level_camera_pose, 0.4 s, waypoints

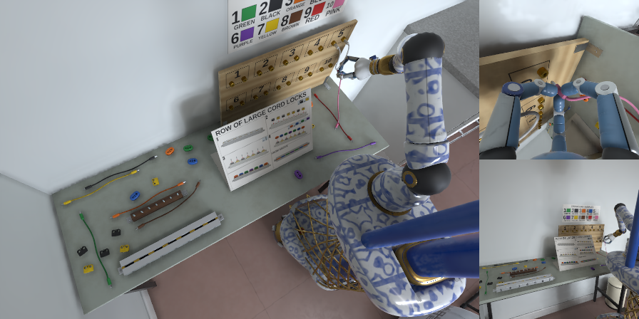R 493 872 839, -60 67 44, 9 60 -79, 8, tips 0 -12 132, 12 6 132, -10 5 132. Base. Camera 1016, 4 91 41, 100 -4 0
R623718460440567544509560421008t500500500i500500500m500500500 B500500500

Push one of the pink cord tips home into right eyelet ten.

R620719462439566543510561421000t500501500i490497492m511498492 B500499500
